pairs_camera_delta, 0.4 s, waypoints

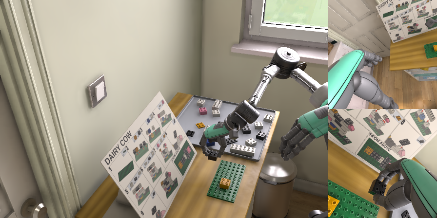R 181 161 1263, 5 83 55, -92 -18 35, 27, tips 15 25 125, 24 67 125, 7 68 125, -10 42 57, -22 41 52. L 355 99 854, 5 84 54, 100 -5 -1, 96, tips 15 12 123, 21 -106 124, 4 -106 125, -13 -107 122, -28 -104 102. Base. Camera 909, -5 -84 -54

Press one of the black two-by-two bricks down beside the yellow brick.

R: position x=+9 y=+62 z=-80 rotation rx=-0.3 ry=-0.1 rz=-0.3 grip=-15 thumb thumb_x=+0 thumb_y=+11 thumb_z=-3 index index_x=-1 index_y=-6 index_z=-1 middle middle_x=+0 middle_y=-4 middle_z=-1 ring ring_x=+0 ring_y=+1 ring_z=-1 little little_x=+0 little_y=+0 little_z=-1 | L: position x=+0 y=+0 z=+0 | base forward=+0 left=+0 turn_left=+0.0
